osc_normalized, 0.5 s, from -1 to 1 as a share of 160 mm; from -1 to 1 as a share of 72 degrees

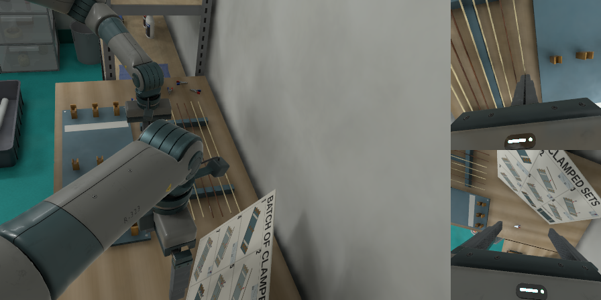R 396 -494 303, 0 0 -100, 0 -100 0, 128. L 529 49 38, 0 0 -100, -99 14 0, 1. Base. Camera 271 -829 917, 38 62 -69, 90 -41 14

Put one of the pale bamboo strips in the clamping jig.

[0.000, 0.000, 0.000, 0.000, 0.000, 0.000, -1.00, -0.387, 0.069, 0.192, 0.000, 0.000, 0.000, 1.00, 0.000, 0.000, 0.000]
